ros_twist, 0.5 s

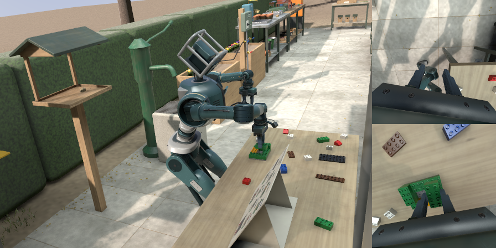R 367 -82 86, 1 1 -100, -20 -98 -1, 31. L 232 426 133, -1 0 -100, 91 -42 -1, 45. Base. Camera 538 -1749 917, -31 87 -38, 95 29 -10

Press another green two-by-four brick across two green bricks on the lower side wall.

right_twist: {linear: {x: -0.004, y: -0.012, z: -0.011}, angular: {x: 0.00, y: 0.01, z: 0.09}}
right_gripper: {position: 0.000}
left_twist: {linear: {x: 0.000, y: 0.000, z: 0.000}, angular: {x: 0.00, y: 0.00, z: 0.00}}
left_gripper: {position: 0.045}
cmd_vel: {linear: {x: 0.000, y: 0.000}, angular: {z: 0.000}}
